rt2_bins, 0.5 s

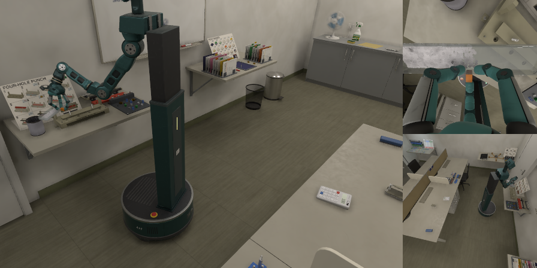R 518 196 170, 0 0 -100, -30 -95 0, 28, tips 0 -19 150, 16 9 150, -25 15 153. Base. Camera -850 1351 950, 31 -80 -52, -93 -37 2

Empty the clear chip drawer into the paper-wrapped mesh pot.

0 128 128 128 128 128 128 233 128 128 128 128 128 128 128 128 128 148 128 124
